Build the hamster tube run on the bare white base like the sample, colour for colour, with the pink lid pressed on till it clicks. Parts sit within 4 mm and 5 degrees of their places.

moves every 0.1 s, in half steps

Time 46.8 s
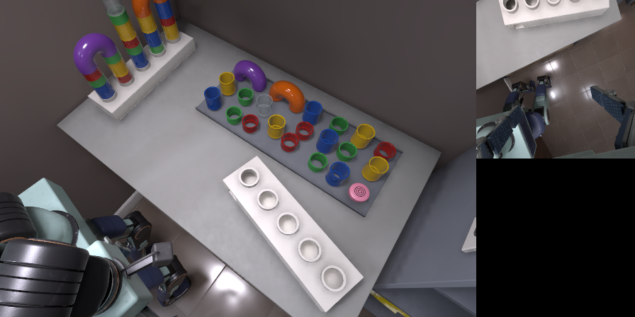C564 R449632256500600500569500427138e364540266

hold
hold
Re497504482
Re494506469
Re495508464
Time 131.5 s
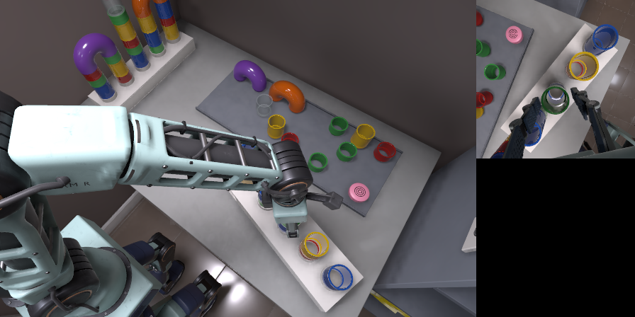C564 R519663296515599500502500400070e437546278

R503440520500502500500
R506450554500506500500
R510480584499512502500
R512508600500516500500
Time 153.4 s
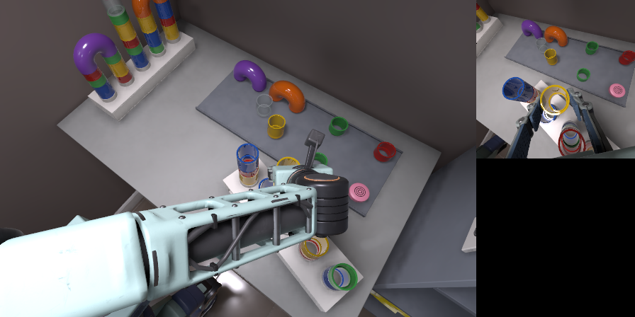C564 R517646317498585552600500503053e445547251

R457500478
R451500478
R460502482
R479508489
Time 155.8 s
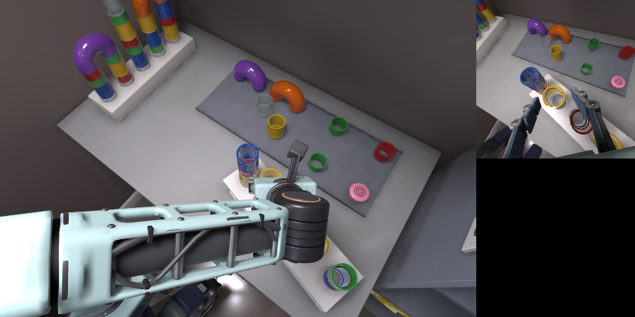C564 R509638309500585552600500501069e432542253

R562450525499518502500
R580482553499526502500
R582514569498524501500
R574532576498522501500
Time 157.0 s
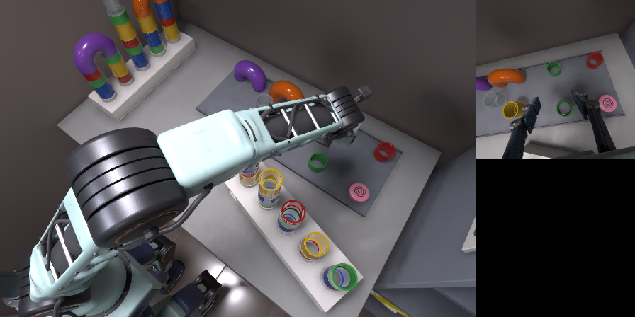C564 R550661352525589539582502443069e465562277

R548568574498528499500
R548570574498528499500
R550568572498528499500
R547566570498528499500
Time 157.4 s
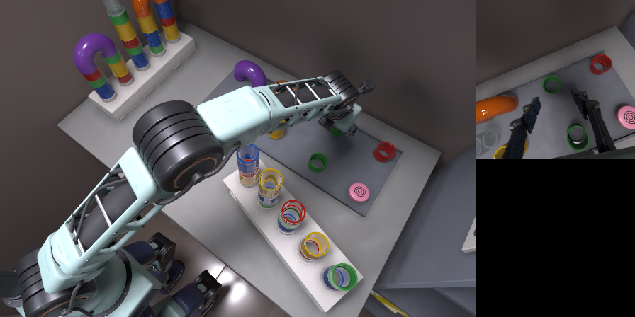C564 R561675367531590531569501427069e472577296

R542560564498524499500
R532548552498520499500
R520526528
hold
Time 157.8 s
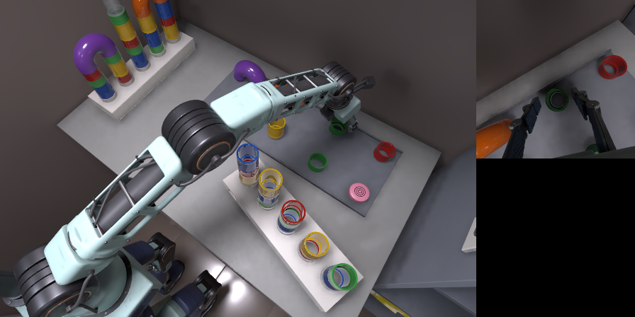C564 R567683376535590525560500420069e475594309

R500500500502500499500
hold
R500504500
R500520500
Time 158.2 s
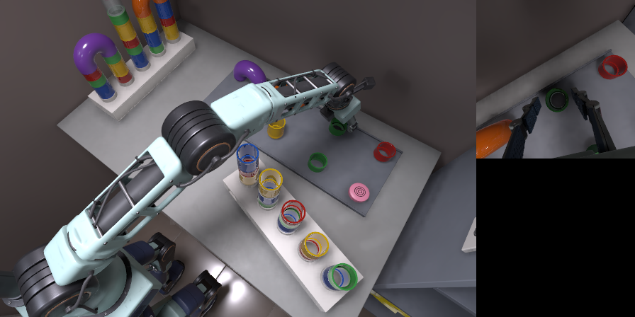C564 R567684376535590526560500420069e475594309

R498536501
R498542501
R498536501500500500477
R500520500
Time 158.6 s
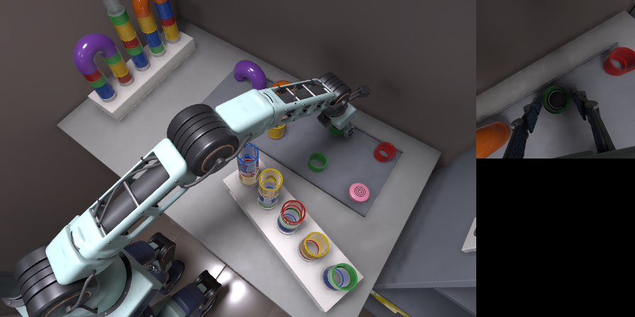C564 R566692376535590526560500420062e476597310

R500508500
R500502500
hold
hold
R498474486
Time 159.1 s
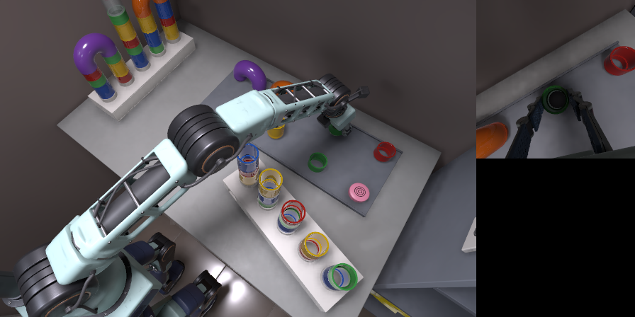C564 R566692376535590526560500420052e476598310

R496446470500502500500
R494436452500512500500
R490446437500522500500
R487454421500528500500
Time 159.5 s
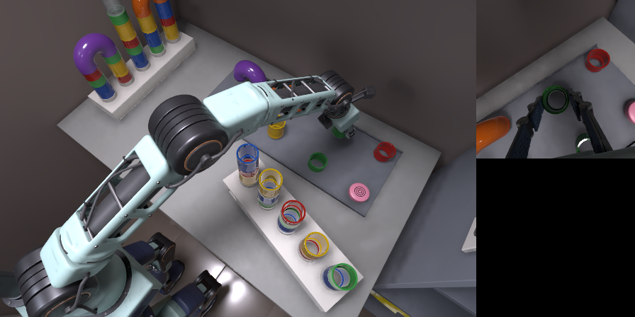C564 R565682369536590524555500416052e471584305

R487454410498530501500
R486454400498530501500
R486454400499530502500
R484456401499532502500
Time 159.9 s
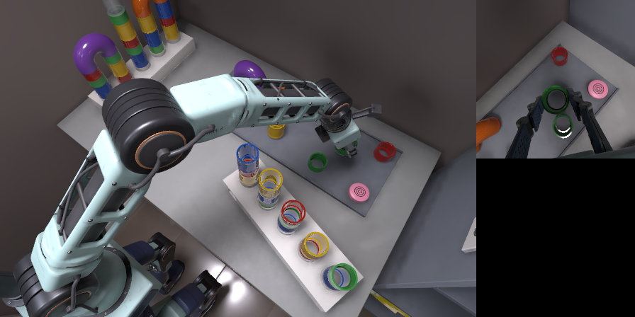C564 R562671346541590515533501405052e463570299

R484456401498534501500
R481458404498534501500
R477460405498536501500
R476464409498538501500
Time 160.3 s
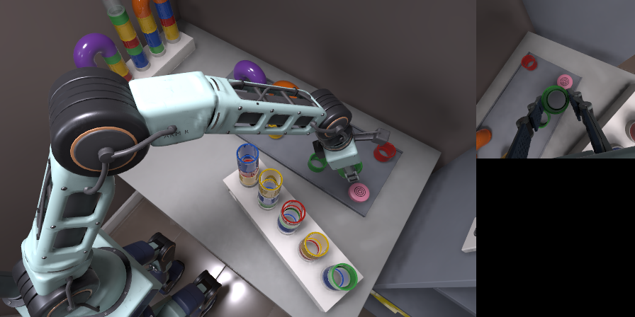C564 R557662325544590504507501400052e453560295

R474466416498536501500
R469468413498524501500
R461468407499512502500
R451470407499506502500
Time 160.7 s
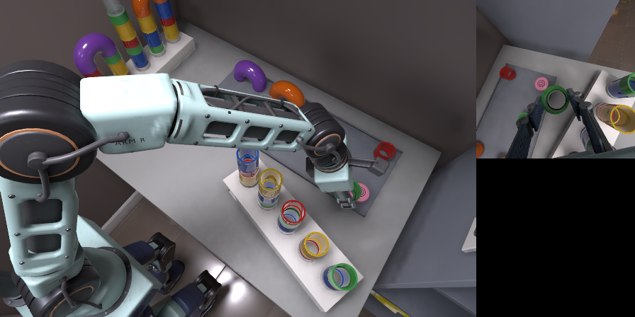C564 R550655306544590496489500401052e444552289

R444476413
R445486432498504501500
R450494451
R470500473
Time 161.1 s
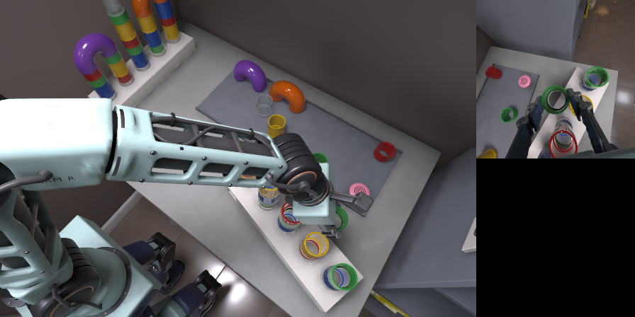C564 R540651291543590494486500401052e433545279

R490500492
hold
hold
R488500478
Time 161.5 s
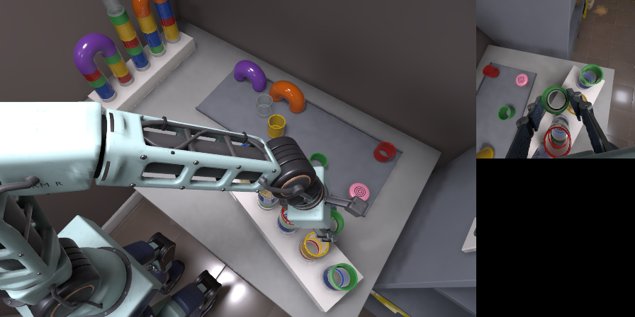C564 R537651289543590494486500401052e433544278

R474502457
R471502452502500499500
R475504461
R486508479
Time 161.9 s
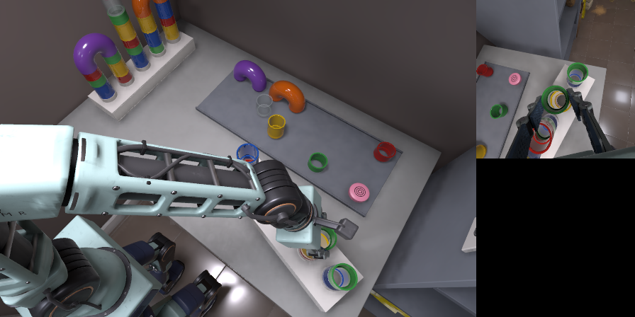C564 R532652280543590494486500401052e428542272

R496510493
R500514500
R500516500
R500518500
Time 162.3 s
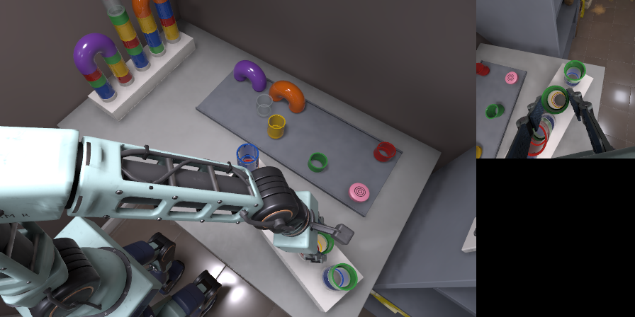C564 R531655279543590494486500401052e429542273

R500516500
R500510500
hold
hold
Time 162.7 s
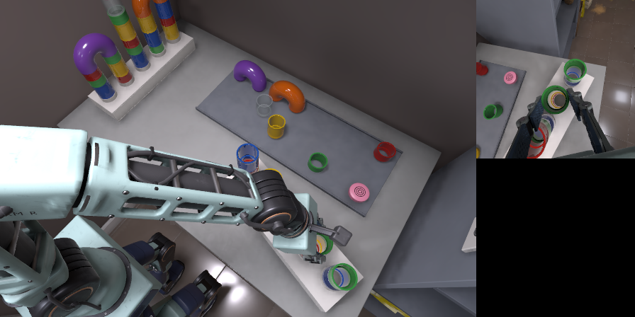C564 R531657279543590494486500401052e430543274

R500504500500500500517
hold
hold
R501500502
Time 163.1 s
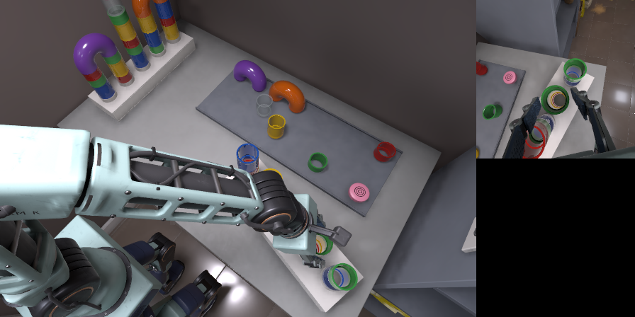C564 R531657279543590494486500401069e430543274

hold
hold
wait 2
R500482500
R500450500
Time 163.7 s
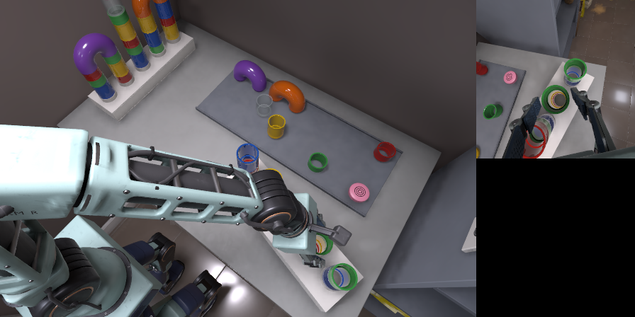C564 R531657279543590494486500401069e429543273

R497430513
R495428535
R492452562499494504500
R488486588499486511500
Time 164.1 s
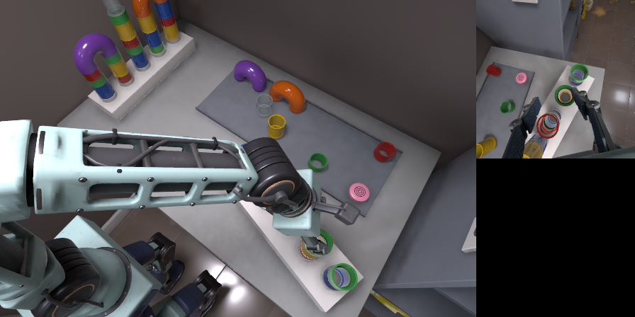C564 R530642287543590495488500401069e424541270

R486516597497480513500
R484530605497480513500
R482534604499482511500
R483534602501484510500
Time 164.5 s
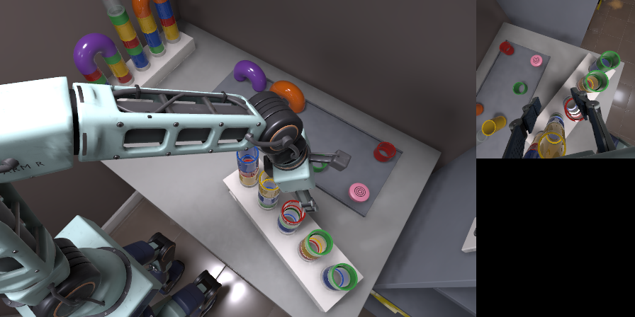C564 R527646306535594498500498400069e429544279

R483534602501484510500
R485534601499484511500
R483534600498484509500
R483534602500484508500
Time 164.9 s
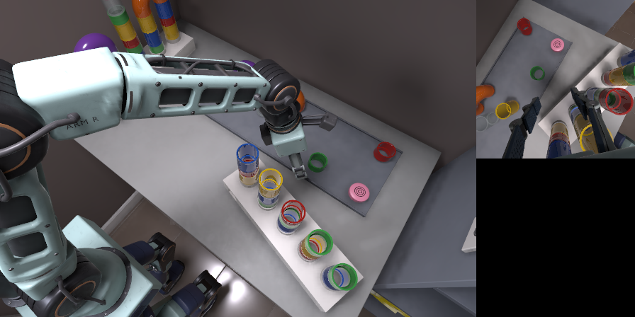C564 R523654331527596501514497401069e435549291

R485534599501484510500
R485534601501484510500
R483536602501484510500
R483534600501482510500
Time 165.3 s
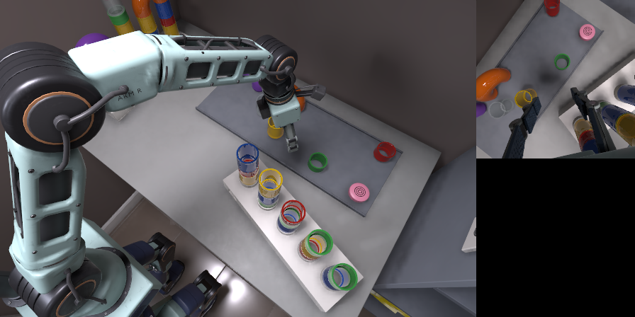C564 R519662353519598503526498403069e442558302

R486536595501482510500
R485542593499482511500
R488550573498484509500
R490556550502488506500
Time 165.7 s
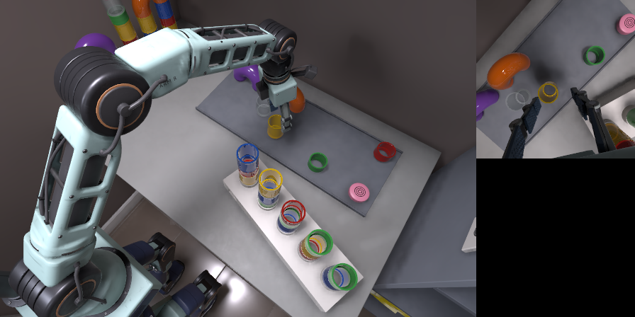C564 R516669370512599503537498407069e449570313

R496544524503492503500
R500520508
hold
hold
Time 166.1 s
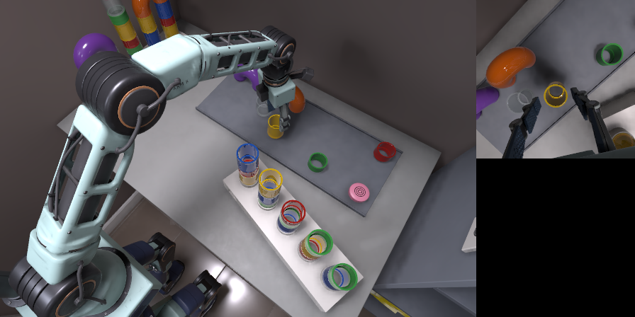C564 R516677375509599504541500409069e451574316

hold
hold
R500522500
R501542502
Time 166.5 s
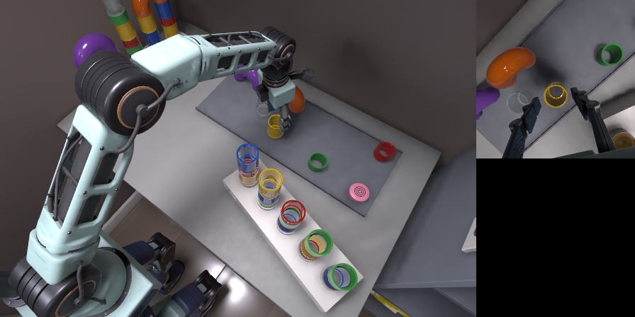C564 R516678375509599505541500409069e452574316

R501550502
R500542500500500500477
R499526498
R500512500
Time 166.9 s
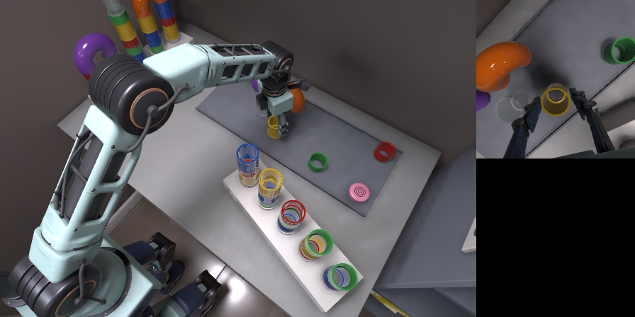C564 R516687375509599504541500409058e453578318

hold
hold
R501474489
R502446477
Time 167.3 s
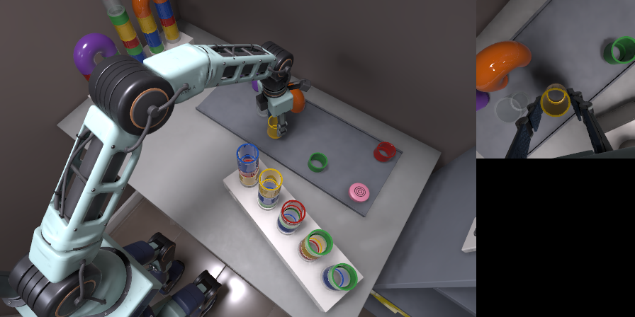C564 R516685375509599504541500409054e453576317

R507428455500502500500
R508428436500504500500
R509434425499504502500
R510438419499504502500
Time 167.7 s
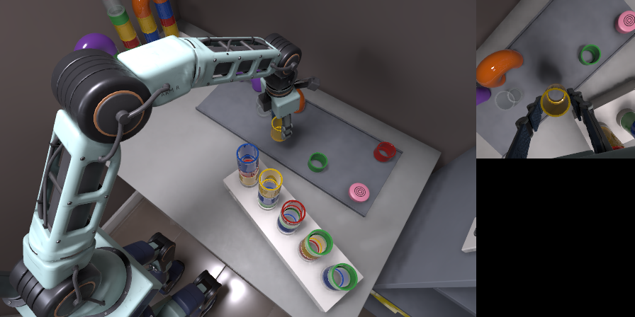C564 R517670362509599505540500408054e450565307

R510444419
R512444418498504501500
R511440416
R511440416498504501500
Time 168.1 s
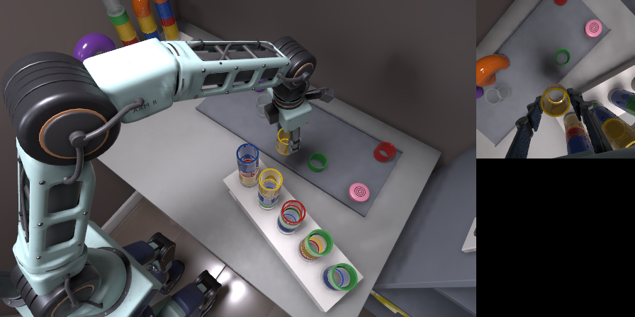C564 R519659346509599504537500407054e446556296

R511442416
R509442417500504500500
R510442419
R512442418498504501500
